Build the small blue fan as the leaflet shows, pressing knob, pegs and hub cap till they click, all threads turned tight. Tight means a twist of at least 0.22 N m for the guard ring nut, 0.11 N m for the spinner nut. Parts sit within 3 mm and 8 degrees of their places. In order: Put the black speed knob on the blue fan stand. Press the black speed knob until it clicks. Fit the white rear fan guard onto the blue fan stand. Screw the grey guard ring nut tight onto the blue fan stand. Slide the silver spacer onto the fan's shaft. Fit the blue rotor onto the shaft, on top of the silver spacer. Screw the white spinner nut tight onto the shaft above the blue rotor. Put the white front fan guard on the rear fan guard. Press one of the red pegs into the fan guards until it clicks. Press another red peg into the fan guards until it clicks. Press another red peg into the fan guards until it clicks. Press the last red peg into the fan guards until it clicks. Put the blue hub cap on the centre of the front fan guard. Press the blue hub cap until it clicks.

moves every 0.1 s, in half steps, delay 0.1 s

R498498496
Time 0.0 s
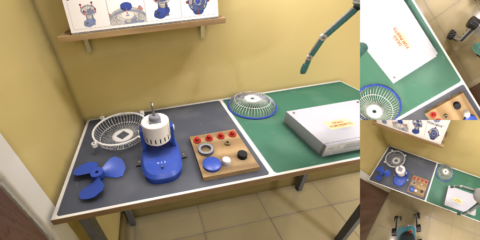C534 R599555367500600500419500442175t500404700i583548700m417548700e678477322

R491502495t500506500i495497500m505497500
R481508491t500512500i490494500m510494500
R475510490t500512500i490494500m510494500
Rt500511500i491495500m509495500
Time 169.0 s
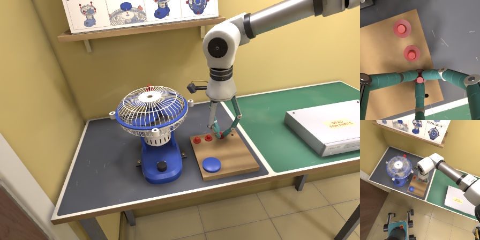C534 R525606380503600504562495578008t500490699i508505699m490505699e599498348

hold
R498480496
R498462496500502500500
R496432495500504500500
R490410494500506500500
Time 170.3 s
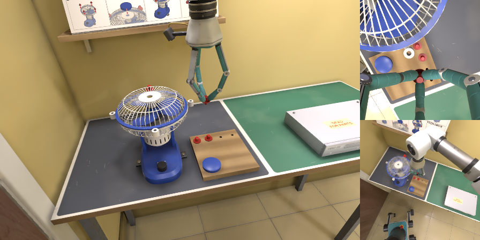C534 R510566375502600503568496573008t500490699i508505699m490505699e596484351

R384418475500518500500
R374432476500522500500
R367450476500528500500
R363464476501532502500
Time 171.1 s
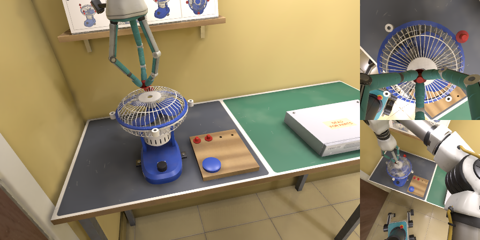C534 R470551368503600502587496549008t500490699i508505699m490505699e558479352

R382526478502552504500
R406530483502548504500i487493495
R439532489502534504500
R468530493501522502500
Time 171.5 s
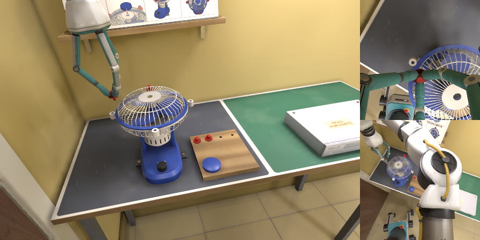C534 R453555365503600501597497525008t500490699i508505699m490505699e538481346

R487522495
hold
hold
hold
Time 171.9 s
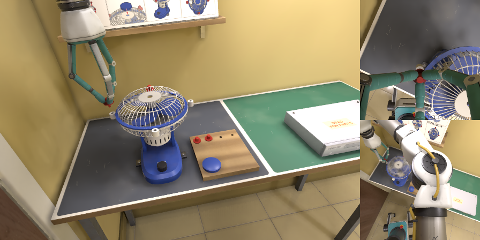C534 R448559365502600501599498516008t500490699i508505699m490505699e534483344

R501498497
hold
R501506497
R503520496502500499500
R503530496
R503532496
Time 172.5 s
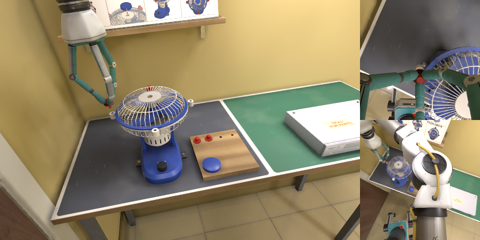C534 R449560365502600501599498516008t500490699i508505699m490505699e534484344

R500526496
R500522496
R501518497
R501516497
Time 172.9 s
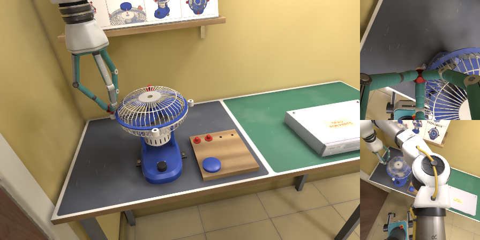C534 R449564365502600502599498516008t500490699i508505699m490506699e534486344

hold
hold
R501520497t500510496i484492493m516491493
R501532497t500513495i481490491m519489491
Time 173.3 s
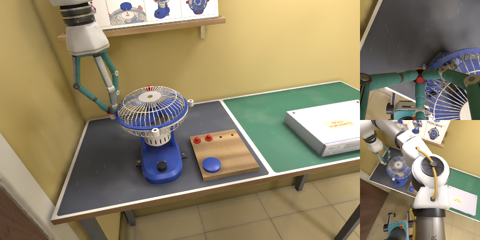C534 R449565365502600502599498516008t500490699i508505699m490505699e534486344

R501542497i480489491
R502548499t500514495i481489492m519489492
hold
hold
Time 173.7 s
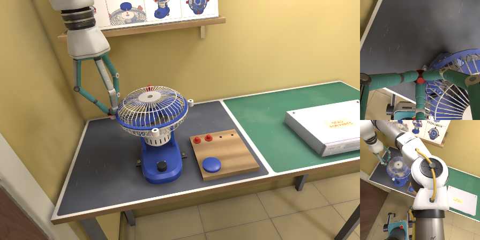C534 R449567365501600502599498516007t500491697i508506698m491506697e534487344

R502528499
R502514499
R504504498
R504496498
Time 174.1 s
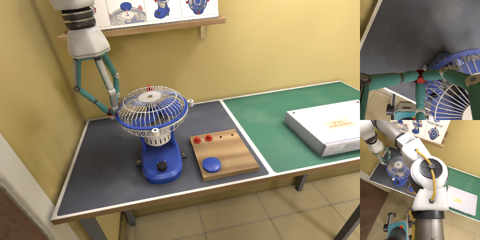C534 R449567365502600502599498516007t500491697i508506698m491506697e533487343

R503494496
hold
hold
hold
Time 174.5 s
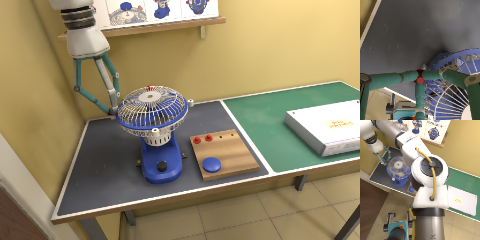C534 R449567365502600501599497516007t500491698i508505698m491505698e534487344

hold
hold
R503496496
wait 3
Rt500508497i490495496m510495496
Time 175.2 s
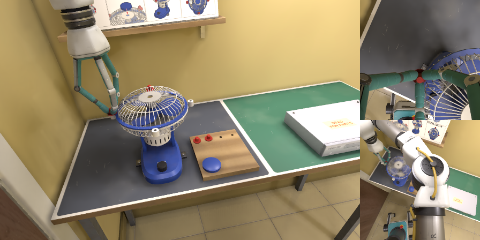C534 R449567365502600502599497516007t500490698i508505699m490505698e534487344

Rt500501500i500500501m500500501
Rt500499500i501501500m499501500
R501496497t500499500i501501500m499501500
Rt500499499i501501499m499501499
hold
R501488497500498500500
R501470497500496500500
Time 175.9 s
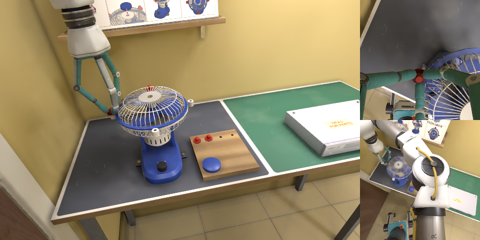C534 R449566365502600502599497516013t500487698i510506698m488506698e535487344

R513452499501488502500t500499500i501501500m499500500
R533442500501472502500
R564442505501456502500t500498501i503502501m498501501
R598448511499440503500t500498501i503502501m498502501
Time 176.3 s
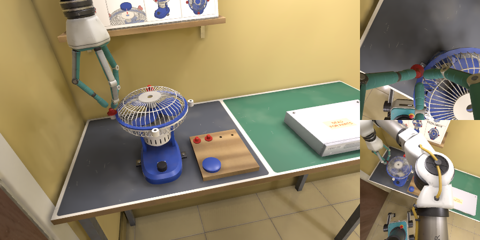C534 R451561365502600502598498522014t500486698i511507698m488506698e537484345

R622460515499432503500t500498501i503501501m498502501
R637472519499428503500i502501500
R642486519501430502500t500499500
R643498521501432502500t500499500
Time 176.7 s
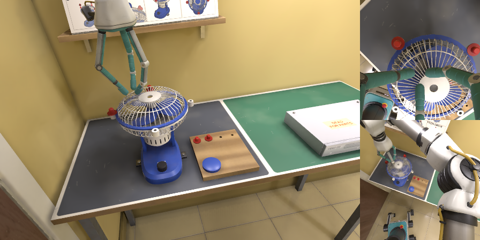C534 R465555367499600502587499549020t500484699i514508699m486508699e557481352

R642512519501432502500
R640524520501434502500
R633542519501436502500
R626560518503438501500e624518481
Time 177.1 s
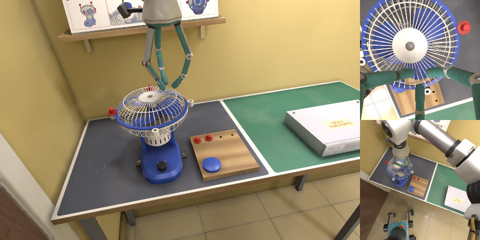C534 R490555372496600503559500581021t500483699i515509699m486508699e580482353

R610582519504438503500e607524478
R594600517504440503500
R575616513506440504500
R556628511506442504500
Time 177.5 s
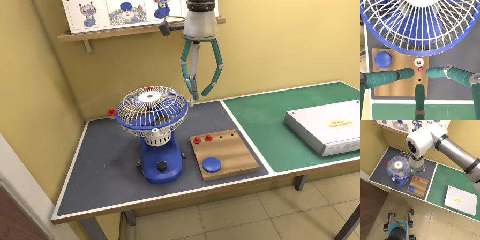C534 R509567375494600503528499596021t500483699i515509699m486508699e599485350

R537630507506444504500
R523628507505448502500
R510614502505458502500
R501592502504470500500
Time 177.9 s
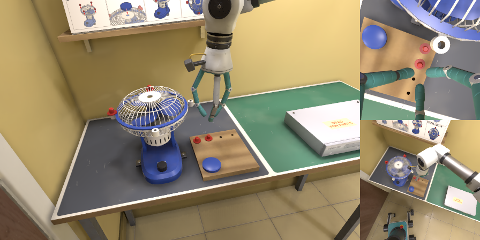C534 R516588377491600503497497600021t500483699i515509699m486508699e604492348

R498562501503484501500
R497532499
hold
hold
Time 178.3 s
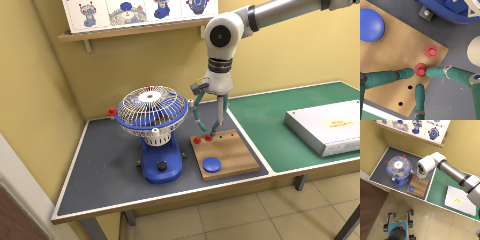C534 R516600378491600503485495599021t500483699i515509699m486508699e602497347

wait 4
R498498496
hold
hold
R495510498
R493520499502498499500
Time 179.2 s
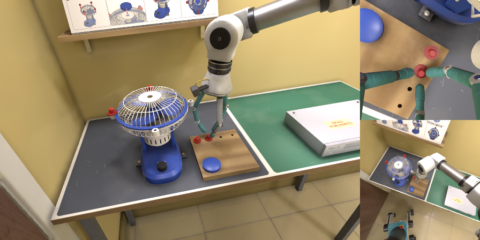C534 R516601378490599503484495599021t500483699i515509699m486508699e602498347

R491528500
R494528501
R498520501
hold
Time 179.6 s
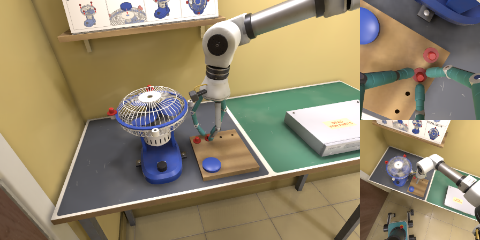C534 R515605378491599504484495599021t500483699i515509699m486508699e600500347

R499502498
Rt500502500i498499500m502499500
Rt500504500i496498500m504498500
hold
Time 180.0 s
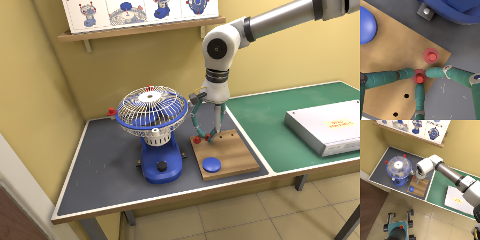C534 R515606378491599504483495598019t500484699i514508699m486508699e599500347

Rt500504500i496498500m504498500
Rt500504500i496498500m505497500
Rt500504500i496498500
Rt500499500i501500500m505497500
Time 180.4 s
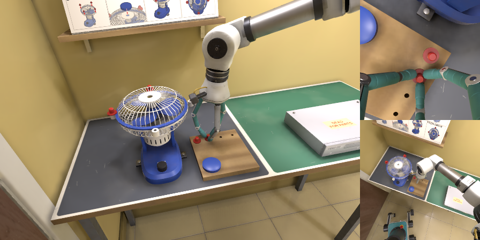C534 R515606378491599504484495598012t500487700i510506700m488507700e599500347

Rt500503499i496497498m505497498
Rt500508497i491494496m510494495
Rt500512496i485492494m515491493
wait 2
R498484496
